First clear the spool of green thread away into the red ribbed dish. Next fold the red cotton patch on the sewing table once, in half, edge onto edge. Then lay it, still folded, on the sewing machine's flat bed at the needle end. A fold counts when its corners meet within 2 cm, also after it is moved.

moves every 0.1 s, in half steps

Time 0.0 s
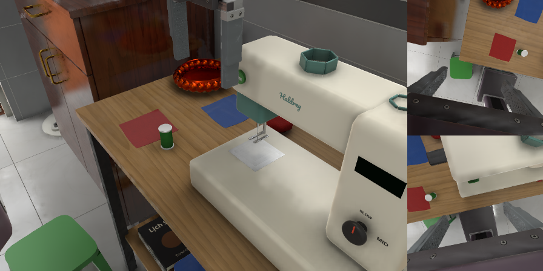C537 R495564375500600500560500420110e460471328 L422552456500600500560500420110e394466402

R498498496 L499498498500500500497
R494490480 L507506492504500498500
R488476457500504500500 L519516481507502496492
R482462433500506500500 L534530466514502492500
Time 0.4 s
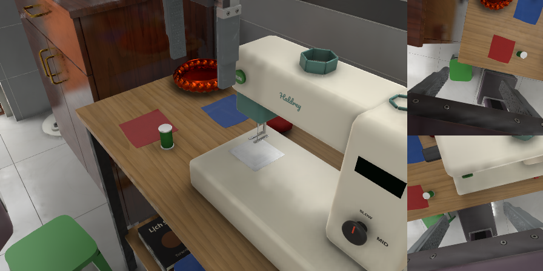C537 R493561370500600500558500419110e458468325 L425555454502600503559501419102e394465400

R479456414500506500500 L551542455520502487494
R486458403500508500500 L558552448521504484500
R499462401500512500500 L563554448522504481494
R515472401498516501500 L566556449522502477500
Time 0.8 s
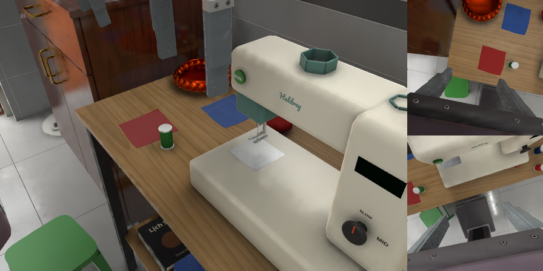C537 R491552350501600501552501415110e450458310 L438567444514597519558508419090e396462393

R527480402498520501500 L567556448520504473495
R536486401498522501500 L566554446517506473500
R543490402498522501500 L566554446516506471494
R546494405496522500500 L566554446515506469500
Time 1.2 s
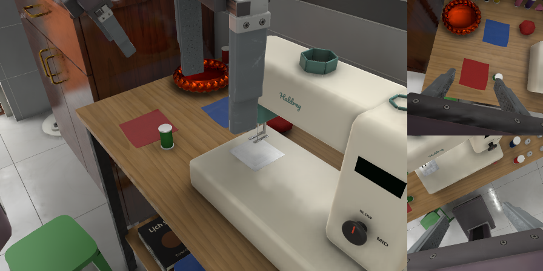C537 R499550330500600502538502408110e449456301 L451579434533589530556507418079e403463390

R549494405496522500500 L567554443513506470495
R543494415497520499500 L568552441511510469500
R534496432497516499500 L564550445509510470500
R520498457497510499500 L549540456505510475500
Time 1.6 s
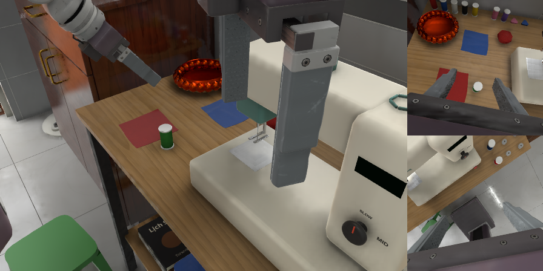C537 R508549314500600501526501403110e451456296 L465590422552578534553502415074e417473392

R508498482 L531528470504508482500
L517514484
L504504495500502496497
R497498499 L499500498499500498497
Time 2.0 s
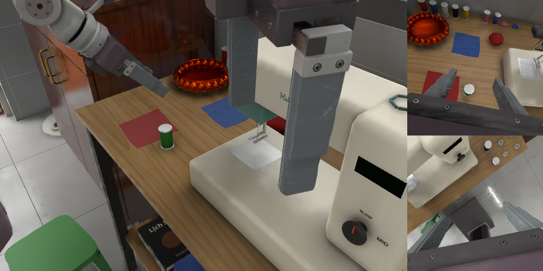C537 R508549313500600500525500403110e452456296 L468593419558574534550500414073e424479393

hold
hold
hold
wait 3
R496496500 L497496499
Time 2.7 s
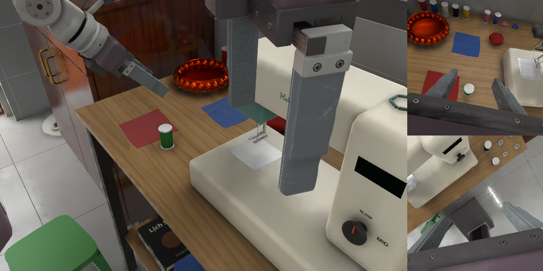C537 R508549313500600500525500403110e452456296 L468593419558574534551500414071e424479393

hold
hold
hold
R499504498 L498504501
R499516498e500518500 L498516501e501518502
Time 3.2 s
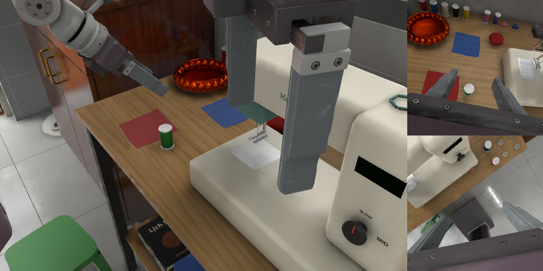C537 R508549313500600500525500403110e452456296 L468593419558574534551500414071e424479393

R497532499e499534498 L497532499e500534500
R497546499e500544500 L497546499e503548501
R497550499e503544501 L497550499e506552503
R497546499e500542500 L497546499e504548503
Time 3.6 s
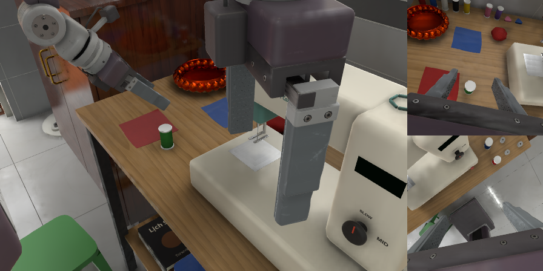C537 R508559313500600500525500403110e452464296 L468602419558574534551500414071e424488394

R497540499e500542500 L500540500e500542500
R497538499e499542498 L500538500e500540500
R497538499e500542500 L497538499e500540500
R498534501e497540499 L497534499e497536499
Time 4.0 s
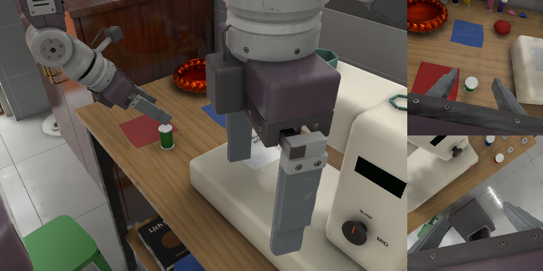C537 R508568313500600500525500403110e452473296 L468611419558574534551500414071e425497394

R498522501e495536498 L497522499e491526496
hold
hold
hold
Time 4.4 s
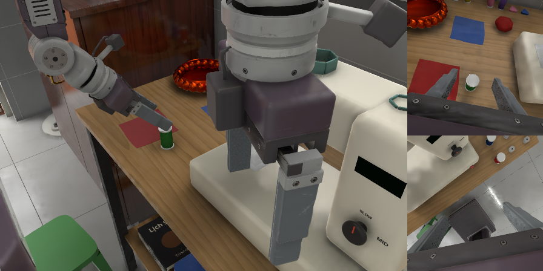C537 R508570313500600500525500403110e451478296 L468614419558574534551500414071e423500393

hold
R499500498
L503508501500500500497
L506528503
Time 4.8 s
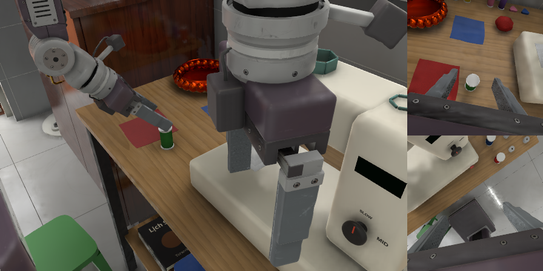C537 R508570313500600500525500403110e452478296 L468614419558574534551500414071e424501393

L513546507
L517556511500500500494
L520554512500500500488
L517546511
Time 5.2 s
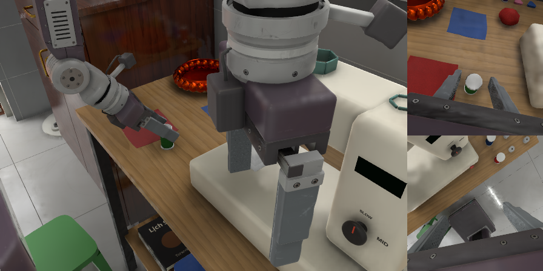C537 R508571313500600500525500403110e452478296 L472626421557575534551500414056e430512397

L513532507
L504514503
L500502500
hold
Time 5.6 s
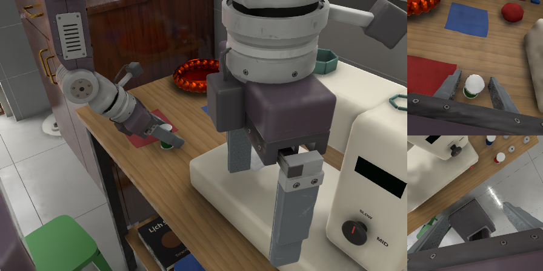C537 R508570312500600500525500403110e452478296 L474631422557574534551500414056e432516398

L497498499500500500468
hold
hold
hold
hold
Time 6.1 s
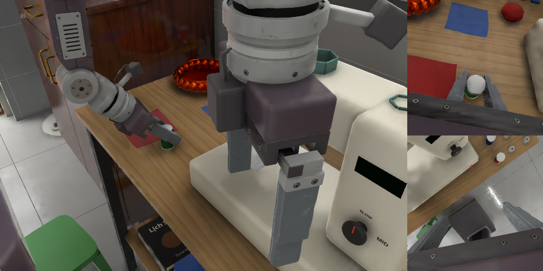C537 R508571313500600500525500403110e452478296 L474630422557575534551500414030e432516398

L499498498502500499493
hold
hold
L499468507
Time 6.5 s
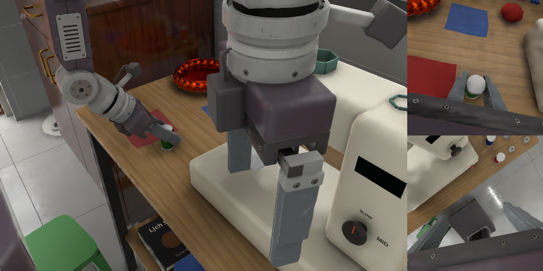C537 R508571313500600500525500403110e452478296 L474630422558574534551501414030e432516398

L501436520
L509430545504496503500
L515442574505494504500
L519460594507492505500
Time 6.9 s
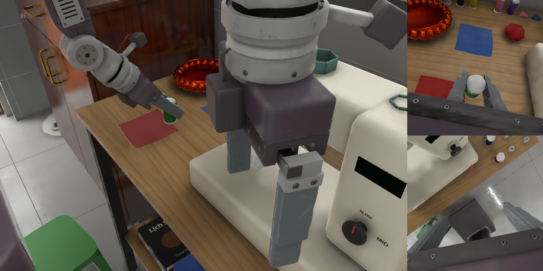C537 R508570312500600500525500403110e452478296 L476618431556575537552503415030e425506398

L519474603507492505500
L520482605506492503500
L520484605505492504500
L520486605504490503500
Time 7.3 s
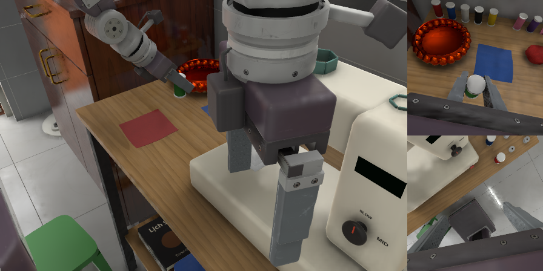C537 R508571313500600500525500403110e452478296 L482613457550575543557508419030e422507404

L520490605503488501500
L521496607501484497500
L521502607497482495500
L520506605495480491500
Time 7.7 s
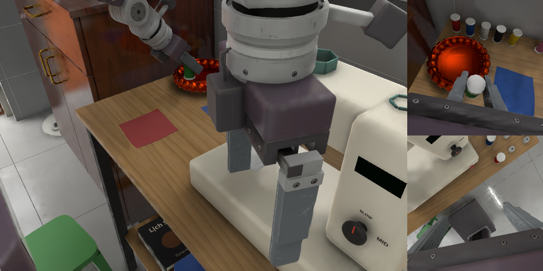C537 R508571313500600500525500403110e452478296 L487613479546575547567506426030e422517412

L519510603495478491500
L515508587498482492500
L509506568499486494500
L506502537499492494500
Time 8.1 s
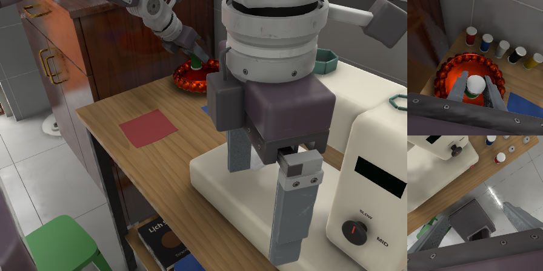C537 R508570313500600500525500403110e451478296 L490615496544575550575501434030e422534419

hold
hold
hold
L499500498
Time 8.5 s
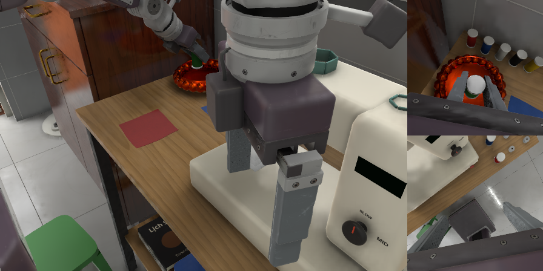C537 R508570313500600500525500403110e451478296 L490615497544574551575500434030e422536419

hold
L500510500
L501530502
L504546503
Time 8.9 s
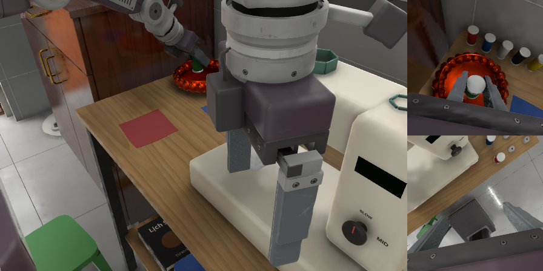C537 R508570313500600500525500403110e452478296 L490619497544574551575500434030e422540419

L504554503
L501550502
L500536500
L498518501
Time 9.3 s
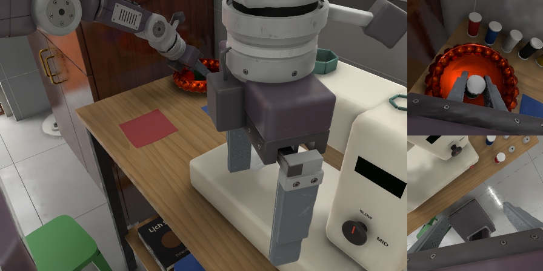C537 R508570313500600500525500403110e452478296 L491629498544574551575500434030e423552420

L499506498
L498500496500500500524
hold
hold
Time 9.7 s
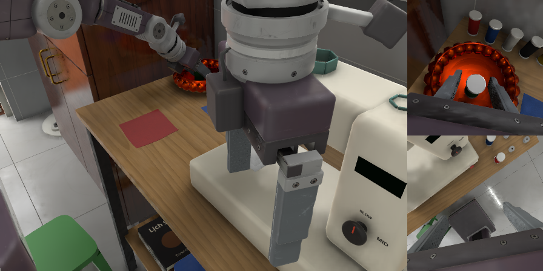C537 R508571313500600500525500403110e452478296 L491630498544574551575500434054e423553419

hold
hold
L497496499
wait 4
L499498498
hold
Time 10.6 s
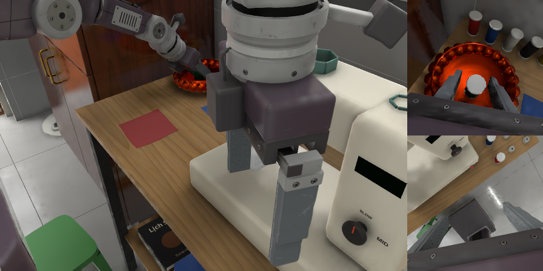C537 R508571313500600500525500403110e452478296 L491630498544574551575500434054e423553419

hold
L499496498
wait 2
L493468490
L484436479499500503497
L471424459495502507500
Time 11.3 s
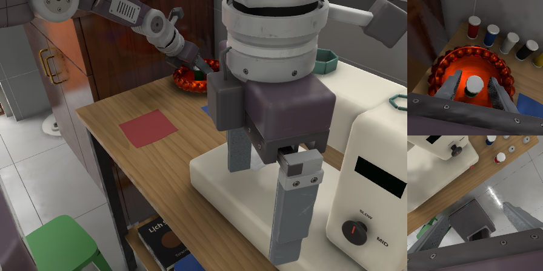C537 R508571313500600500525500403110e452478296 L490623496544574551575500434054e423542419

L460436438490506515500
L451464422485510522497
L449492414480514527492
L448506412478516527500
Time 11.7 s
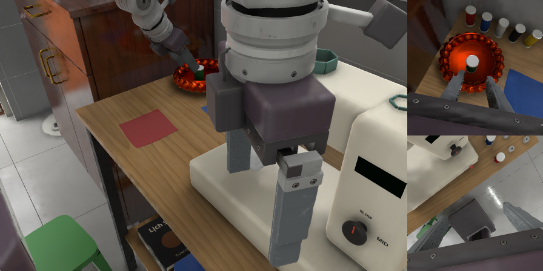C537 R508570312500600500525500403110e452478296 L482615484538582543572503430043e421521415

L448508412477516528496
L447506410477516528500
L447506410477516528496
L446506409477516528500
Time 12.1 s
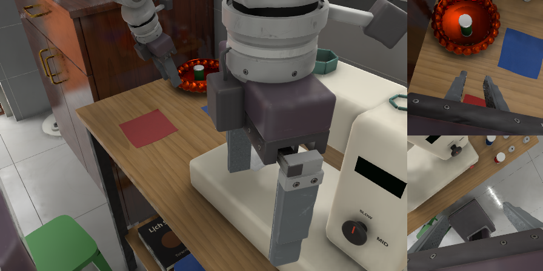C537 R508571313500600500525500403110e452478296 L470616463522595523561505421035e420512411

L447506410476516527496
L448504412476516527500
L451504417478514526500
L460502435481512519500
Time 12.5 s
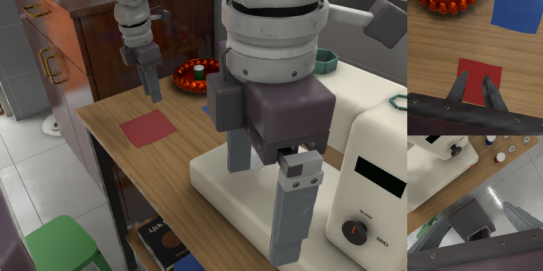C537 R508571313500600500525500403110e452478296 L459617445506600507551503414031e420508407

L472502456487508514500
L485500476
L495498491496502502500
hold
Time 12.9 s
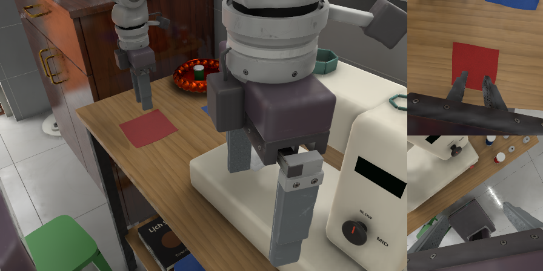C537 R508571313500600500525500403110e452478296 L456618439500600501548500412031e420508406

hold
L497500499
hold
L497514499
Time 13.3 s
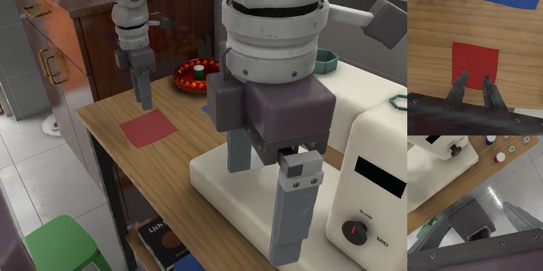C537 R508571313500600500525500403110e452478296 L456618439500600500548500412031e420508406

L498538501
L498560501
L498568501
L498562501
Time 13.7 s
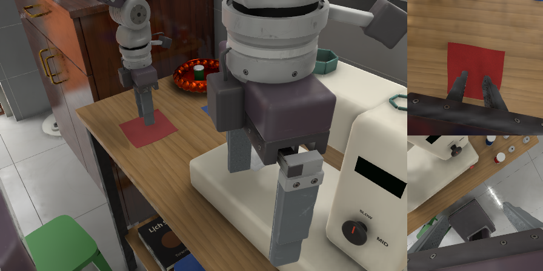C537 R508571313500600500525500403110e452478296 L456631439500600500548500412031e423515409

L498544501
L497524499
L499510498
L499502498500500500497
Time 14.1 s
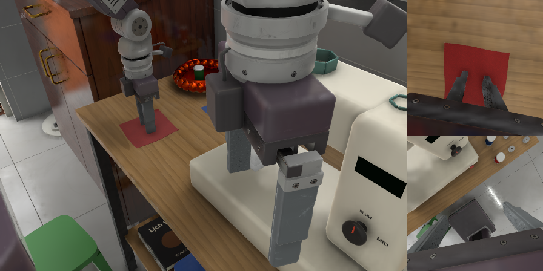C537 R508570312500600500525500403110e452478296 L456635440500600500548500412031e424520411

hold
hold
hold
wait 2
L497502499500500500496
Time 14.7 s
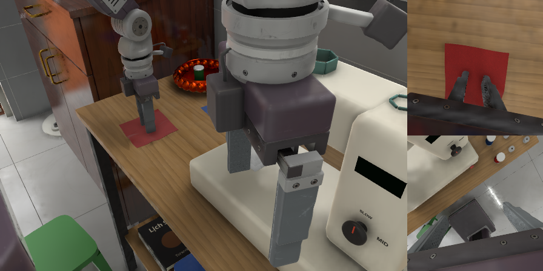C537 R508571312500600500525500403110e452478296 L456635440500600500548500412028e425520411

hold
L497502499500500500496
hold
L499502498500500500496
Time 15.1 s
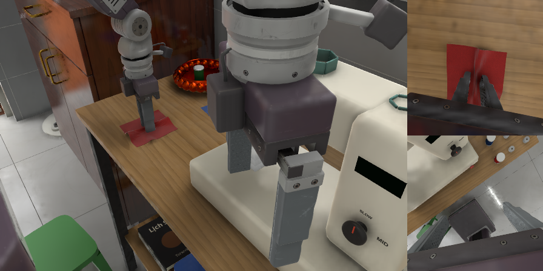C537 R508571312500600500525500403110e452478296 L456635440500600500548500412021e424520411

hold
L497502499500500500496
hold
L497502499500500500497
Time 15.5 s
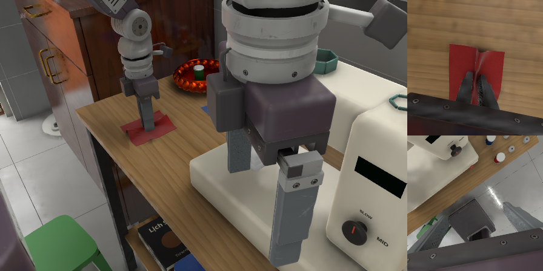C537 R508571312500600500525500403110e452478296 L456635440500600500548500412013e424520411

hold
L497502499500500500497
hold
L499502498500500500497
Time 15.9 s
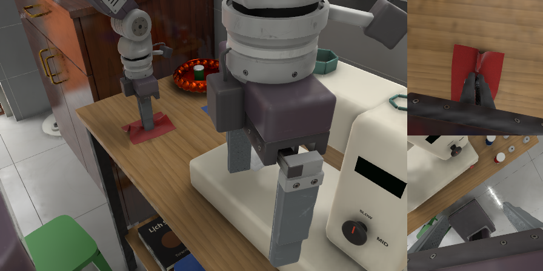C537 R508571312500600500525500403110e452478296 L456635440500600500548500412005e424520411

hold
hold
hold
hold
L497502499500500500506
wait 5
L496474500
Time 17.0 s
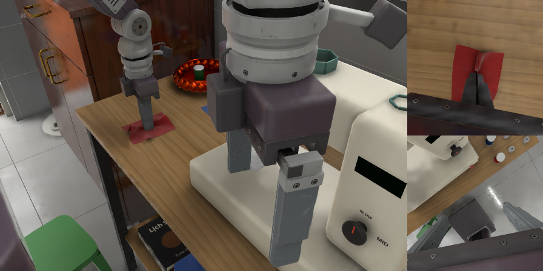C537 R508571313500600500525500403110e452478296 L456635439500600500548500412002e424520411

L494444506
L491424512
L489424513501500502500
L496456500508500507500
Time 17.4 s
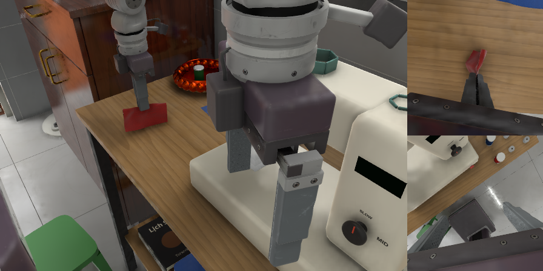C537 R508570313500600500525500403110e452478296 L454620442500600502548501412002e420510409

L507494483518500513500
L518520470526500515500
L524530460530500513500
L524532455530500513500
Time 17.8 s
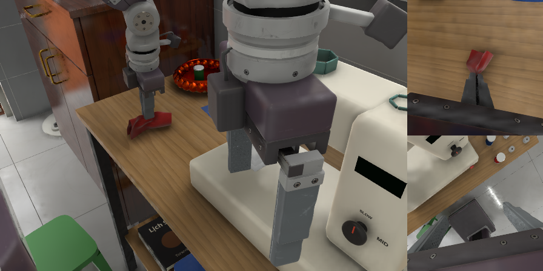C537 R508571313500600500525500403110e452478296 L458625435489597520546523414002e428511400

L521532455528500514500
L521528459528500514500
L521526459525500514500
L519522463522500511500
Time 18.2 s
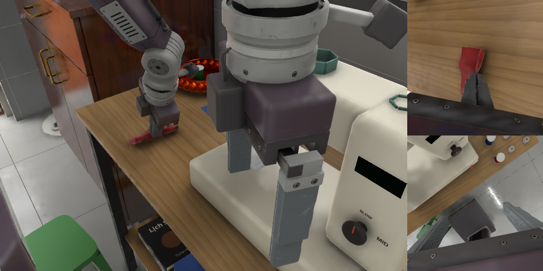C537 R508571312500600500525500403110e452478296 L463631426479590539542544421002e438519388

L515516469518500508512
L508508482
L501502493503500501500
hold
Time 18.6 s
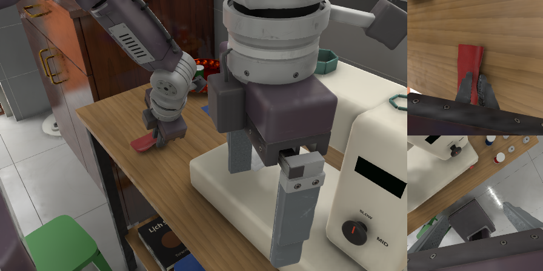C537 R508571312500600500525500403110e452478296 L465633423476586545541551424014e442525383

L497496499
L502480492491500496500
L508462485484500491504
L504460486475500488500
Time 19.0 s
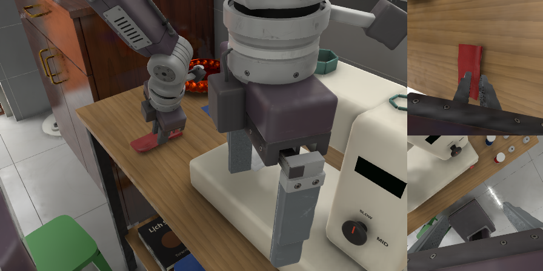C537 R508571312500600500525500403110e452478296 L466628421480591538543542420018e440520383

L501470493472500486504
L498478501471500484500
L497482504469500485504
L496482505469498485500
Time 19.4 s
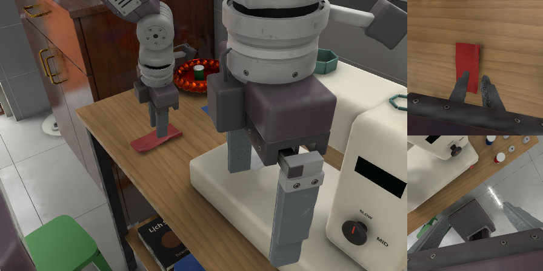C537 R508571313500600500525500403110e452478296 L466623421491598517546519414026e433511390

L497482504471498484500
L496484502476500486500
L496488502483502489500
L498492501490500494500
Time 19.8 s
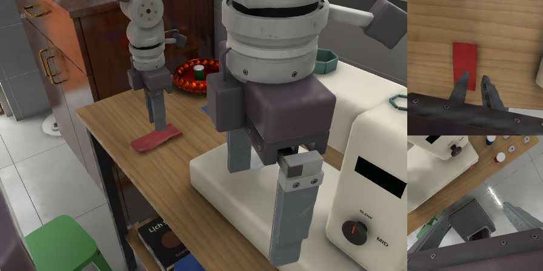C537 R508571313500600500525500403110e452478296 L465621421500600501548501412026e427508397

L497496499497500499503
hold
L499500498500500500500
hold
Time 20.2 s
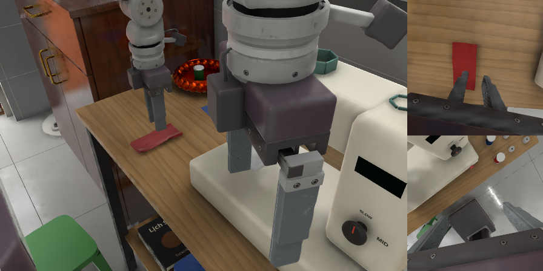C537 R508571312500600500525500403110e452478296 L466621421500600500548500412029e427507397

hold
hold
hold
L499522503500494500500
L499548507500488500500
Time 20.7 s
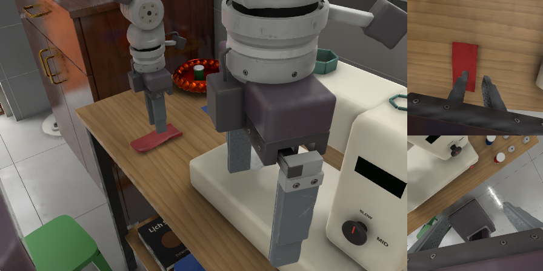C537 R508570312500600500525500403110e452478296 L466624422500600500550500414029e428509398

L500558509500486500500
L501552506500490500500
L502540504
L498528501
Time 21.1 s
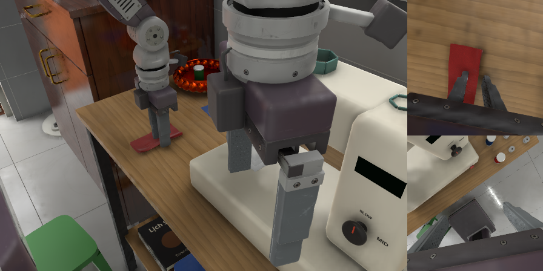C537 R508571313500600500525500403110e452478296 L466635423499600500555500417029e431517401

L497514499
L497504499
hold
hold
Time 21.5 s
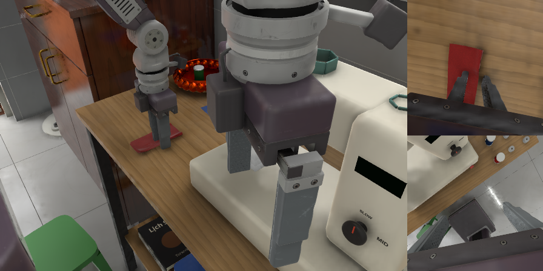C537 R508571312500600500525500403110e452478296 L466635423500600501555501417029e432519401

L497502499500498500496
hold
L497502499499500498496
hold
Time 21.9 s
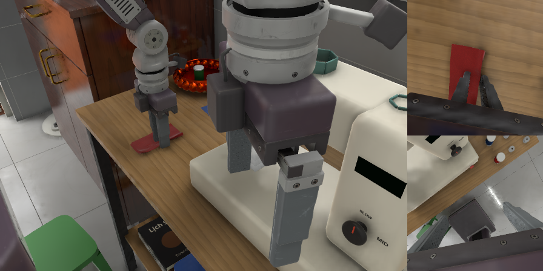C537 R508571313500600500525500403110e452478296 L466635423500600501556500417022e431518401

L498502496498500501496
hold
L499502498500500500496
L497502499
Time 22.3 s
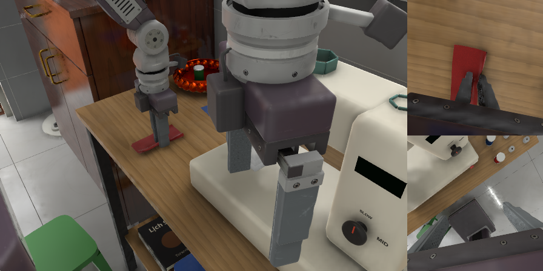C537 R508571313500600500525500403110e452478296 L466635423500600501556501417014e432519401

L497502499499500498496
hold
L497502499500500500497
hold
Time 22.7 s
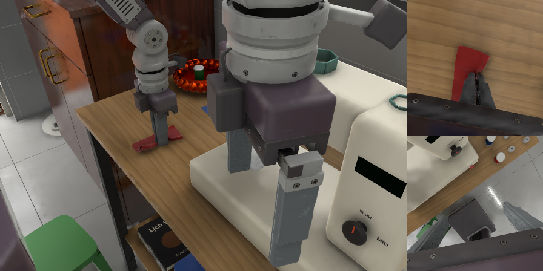C537 R508571312500600500525500403110e452478296 L466635423500600501556501417005e431518401

L498502496498500501497
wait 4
L497504499500500500506
hold
hold
hold
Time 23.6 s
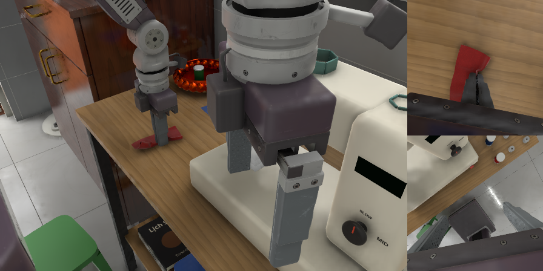C537 R508571312500600500525500403110e452478296 L466635423500600500556500417002e432519401

hold
L497476499500502500490
L497448499
L497426499500500500500
L496418497
